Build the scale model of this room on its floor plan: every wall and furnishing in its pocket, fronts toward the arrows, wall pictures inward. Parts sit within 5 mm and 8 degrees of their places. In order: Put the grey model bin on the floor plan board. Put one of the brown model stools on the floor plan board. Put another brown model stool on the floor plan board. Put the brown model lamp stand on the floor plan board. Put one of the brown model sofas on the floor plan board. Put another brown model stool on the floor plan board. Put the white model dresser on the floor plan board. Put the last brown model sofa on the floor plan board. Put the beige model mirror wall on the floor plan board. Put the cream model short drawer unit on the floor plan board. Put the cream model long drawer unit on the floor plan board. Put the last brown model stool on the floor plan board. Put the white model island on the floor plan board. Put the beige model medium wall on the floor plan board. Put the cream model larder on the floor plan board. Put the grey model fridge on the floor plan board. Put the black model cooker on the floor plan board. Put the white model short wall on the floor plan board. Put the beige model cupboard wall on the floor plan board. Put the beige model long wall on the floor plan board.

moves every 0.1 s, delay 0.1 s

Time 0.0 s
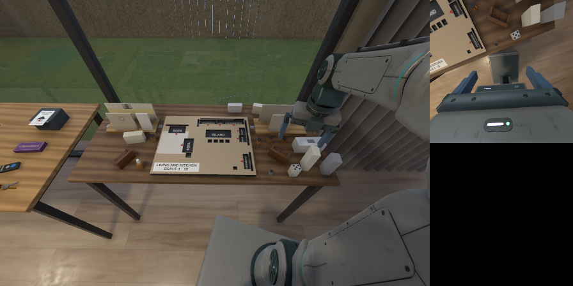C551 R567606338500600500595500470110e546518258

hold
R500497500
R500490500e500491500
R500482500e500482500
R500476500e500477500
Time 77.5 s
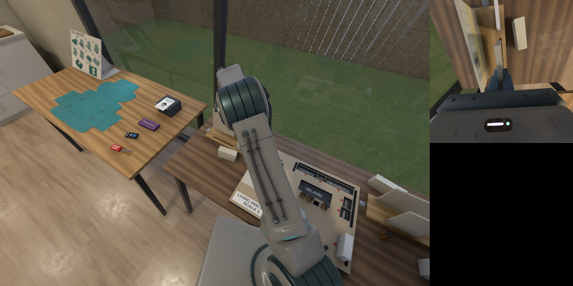C551 R513642406501600500445501416007e514556323

R530462486
R542473480
R552485475
R555495473
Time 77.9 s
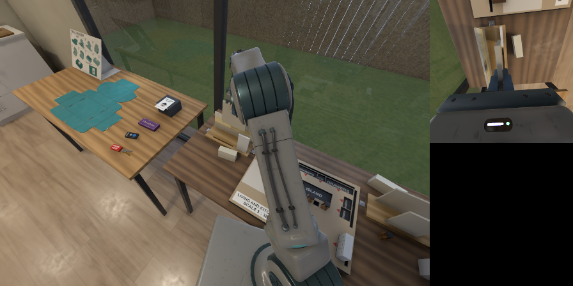C551 R529630399501600500445501416007e522544315

R556507472
R556516472
R556524472
R556530473500500500500
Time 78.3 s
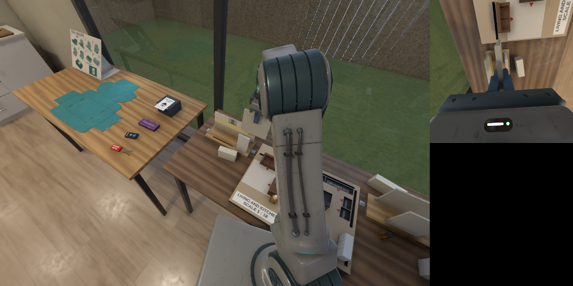C551 R552636387501600500445500416007e531538311

R553536474
R548539476
R535533482
R522522489
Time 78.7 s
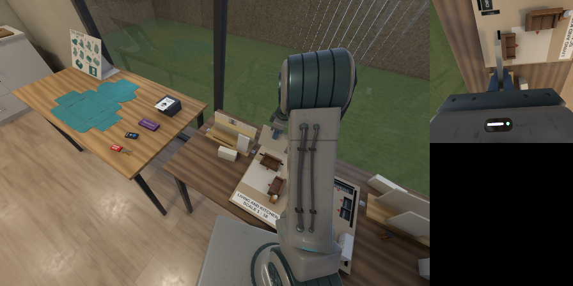C551 R572651377500600500446500416007e540540314

R510510495
hold
R500500500
hold
R500501500
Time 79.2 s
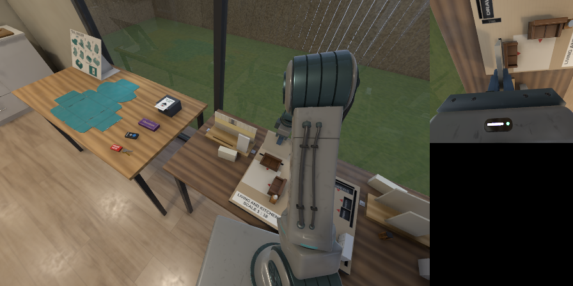C551 R574654375501600500446500416007e541540315

R500505500
R500510500
R500519500
R500525500
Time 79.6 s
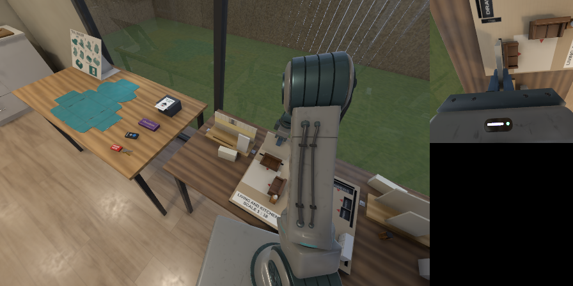C551 R574658376501600500446500416007e541542317

R500525500
R500520500
R500514499
R500510500
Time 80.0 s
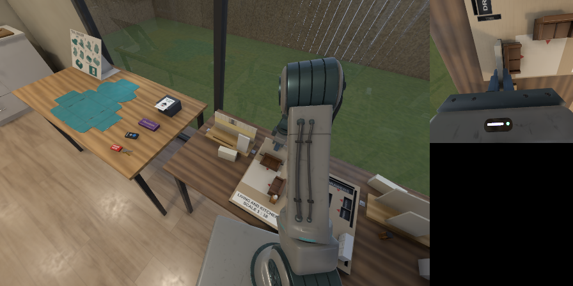C551 R574667376501600500446500416007e542547322

R500507500
R500505500
hold
hold
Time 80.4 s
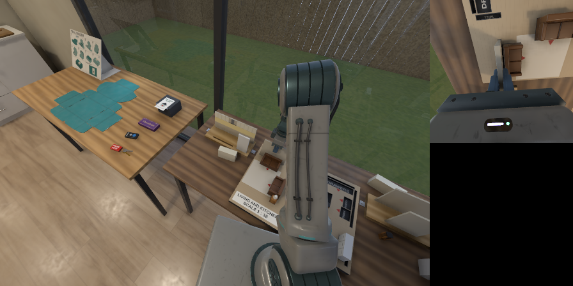C551 R574670376501600500446500416007e543548323

R500500500
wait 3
R500500500500500500510
R500500500500500500506
hold
hold
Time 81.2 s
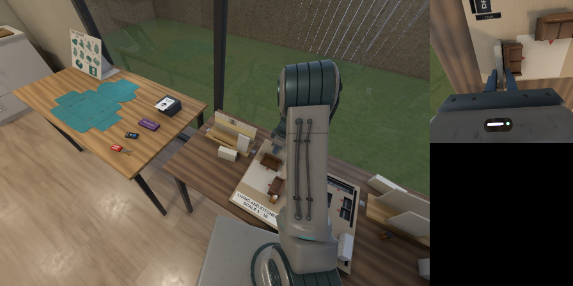C551 R574670376501600500446500416013e543548323

hold
hold
R501490500
R501480500
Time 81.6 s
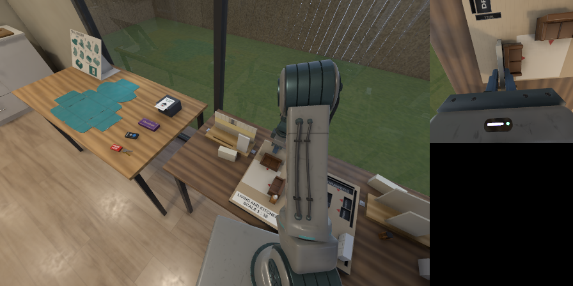C551 R574670375501600500446500416013e543548323

R500469500
R499465500
R498464500
R495467500
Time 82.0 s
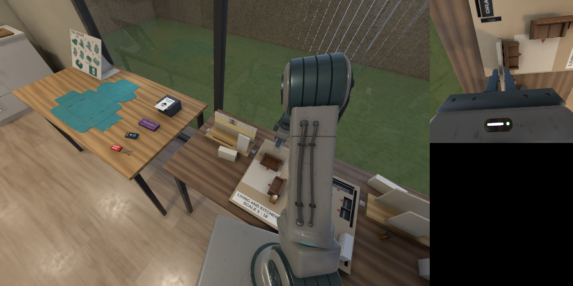C551 R574655376501600500446501416013e541541315

R484473502499499500500
R471480504499497500503
R457489506500496500500
R448496508500496500513
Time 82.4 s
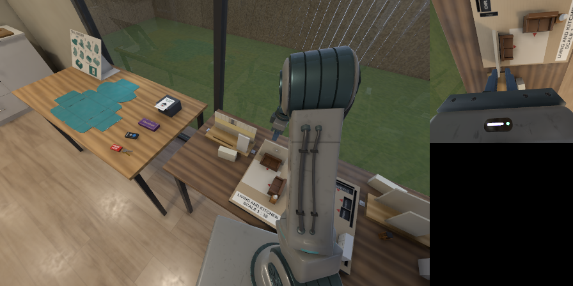C551 R566646377501600499448500415016e538538311

R444503508500496500500
R443510508500496500515
R444517508500496500500
R443524508500496500503
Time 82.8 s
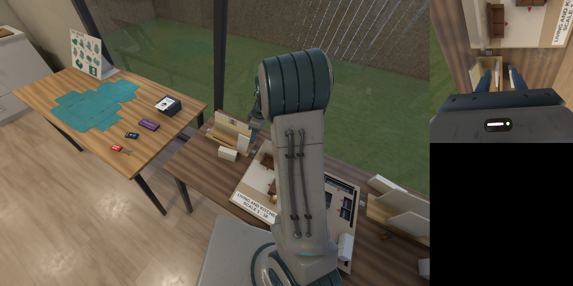C551 R539649381501600500453500411045e525539311

R443532508500496501500
R446538507500496501500
R454540507501497500500
R464539505501497500500
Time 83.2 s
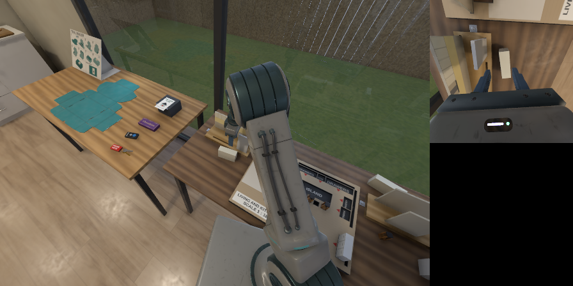C551 R517664384501600500458500409047e514549317

R478531503
R491522501
R498511500
hold
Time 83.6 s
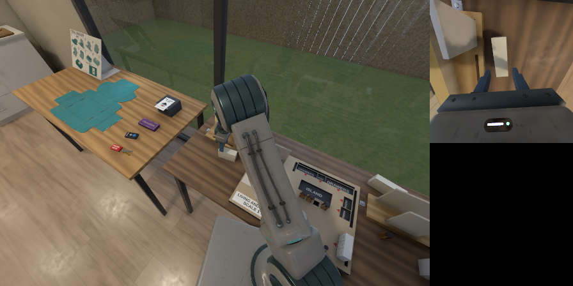C551 R511675385501600500460501408047e511555321

R500500500
hold
hold
hold
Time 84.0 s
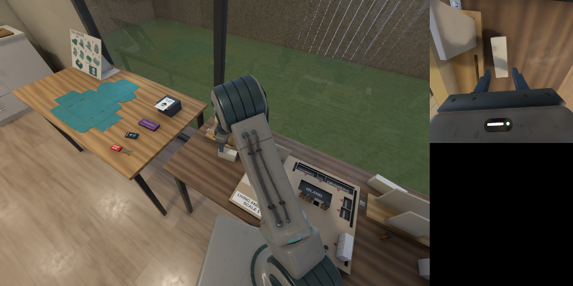C551 R511675385501600500460501408047e511555321

R501508500
R501517500
R500525500
R500527500
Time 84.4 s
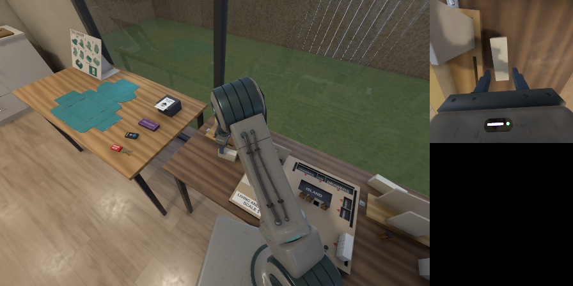C551 R511681385501600500460501408047e510559324

R500524500
R500519500
R500511500
R500506499
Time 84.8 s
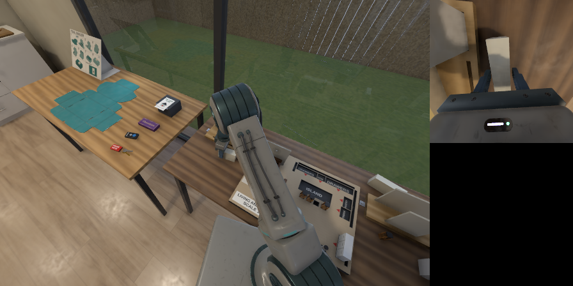C551 R511689385501600500460501408047e510564327

R500502500
hold
R500500500500500500472
hold
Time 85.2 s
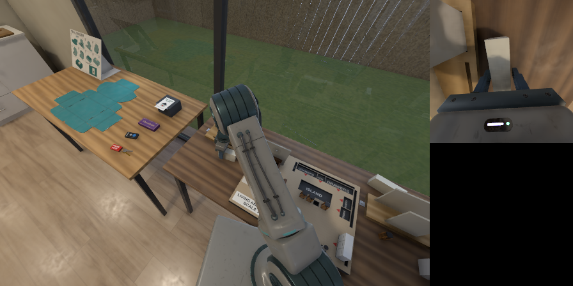C551 R511690385501600500460501408040e510564327

hold
hold
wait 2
R500492500
R500482500
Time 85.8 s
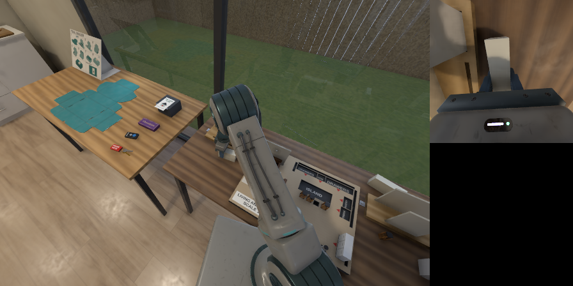C551 R511689385501600500460501408031e510564327

R500468500
R502458499500499500500
R507448499500495500500
R513443497499490500500
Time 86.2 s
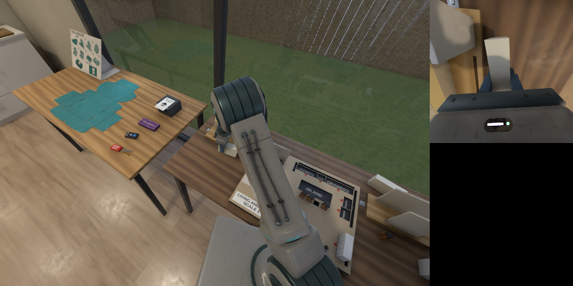C551 R512672385501600501463501407031e512553320

R525442494500481500500
R536445491500472500500
R543450489500466500500
R546456488500464500500
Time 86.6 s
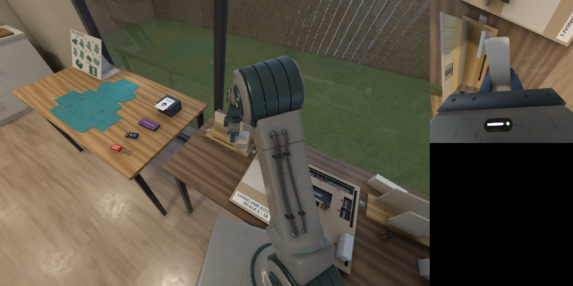C551 R525649381500600501499501400031e524539310

R547464487500463500500
R547471487499463500500
R547478487499462500500
R547483487500462500500
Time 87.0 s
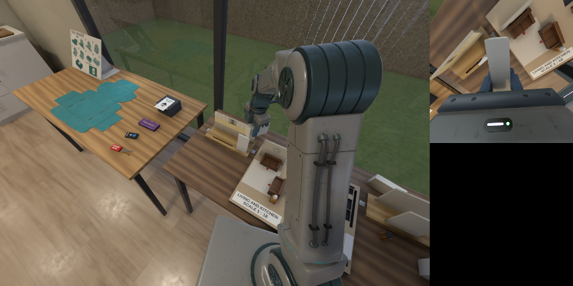C551 R545636376499600500551500414031e538531301

R548489486500462500500
R548495486500462499500
R548501487500462499500
R547505487500463500500
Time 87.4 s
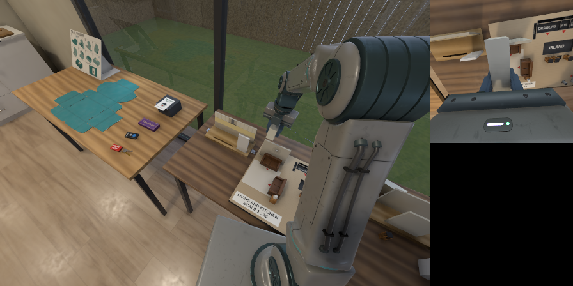C551 R565634370500600500589500453031e548529297

R548511486500463500500
R549518486501462500500
R549525487501462500500
R549531486500462499500
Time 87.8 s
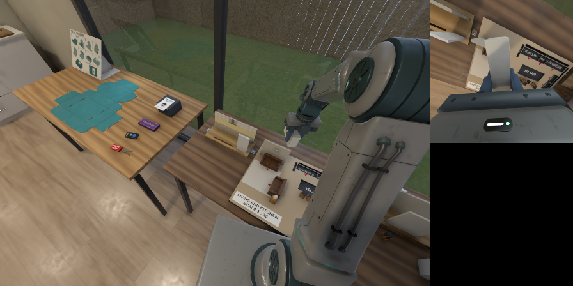C551 R586641364499600500600501506031e559530298

R549538486500462499500
R549545487500462499500
R549549487500463500500
R547550488501464500500
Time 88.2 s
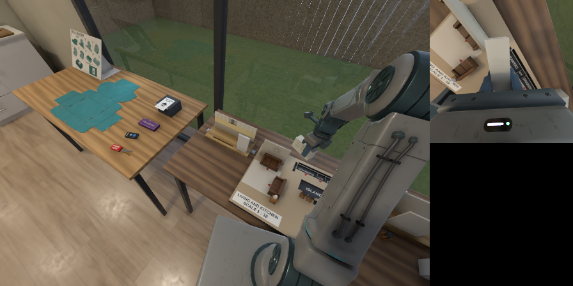C551 R606659358500600499582501558031e576539304

R541549489501469499500
R532547492501476499500
R518537495500485500500
R508524498500493500500
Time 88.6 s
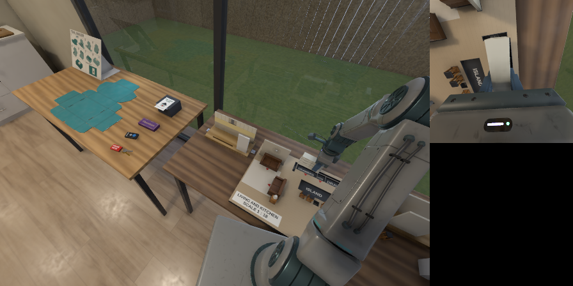C551 R620679354500600499556501583031e591551308

R502510500
hold
R500499500
hold
hold
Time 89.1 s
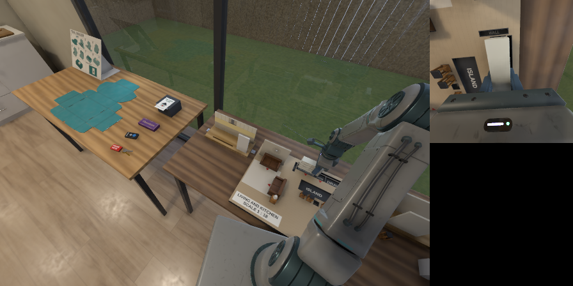C551 R620681354500600499555501584031e593553309

hold
hold
R499499500
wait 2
R500500500
hold
R500503500501499500500
R500508500
R500511499
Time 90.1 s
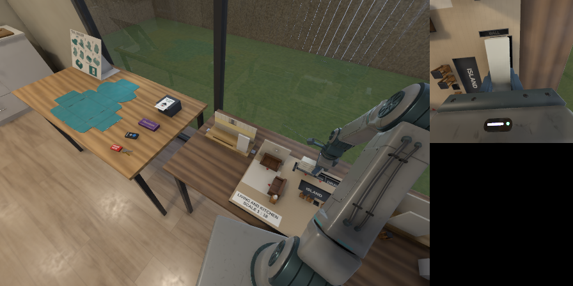C551 R620682354501600500554500584031e593553310

R500511499
R500509500
R500507500
R500504500
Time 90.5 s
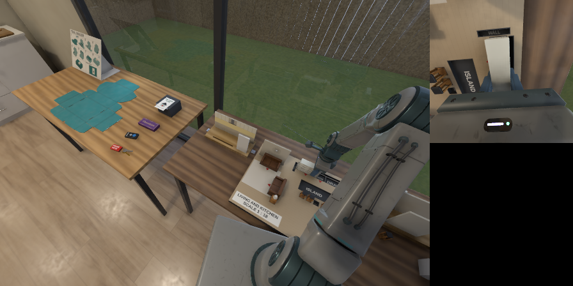C551 R620687354501600500554500584031e594556311

hold
hold
R500500500500500500510
R500500500500500500506
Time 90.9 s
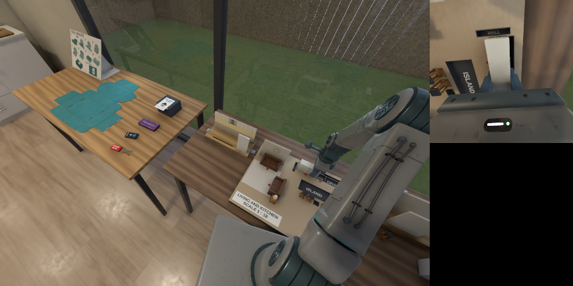C551 R620687354501600500554500584039e594556312

hold
hold
hold
hold
R500491500
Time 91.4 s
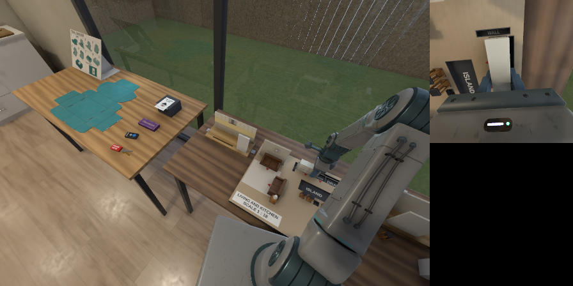C551 R620688354501600500554500584037e594556312

R500480500
R500469500
R501464499e488479487
R508467498
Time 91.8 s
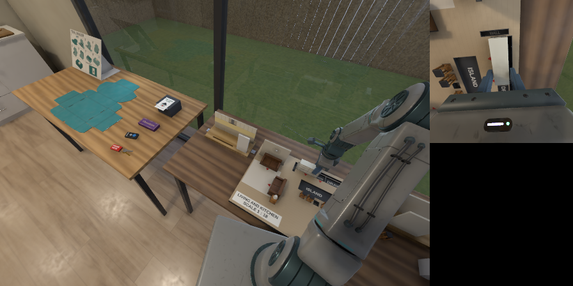C551 R621676354501600500554500584037e591549307

R517473497499502501500
R533482495499504501500
R547489492500505500500
R558495490500506500500
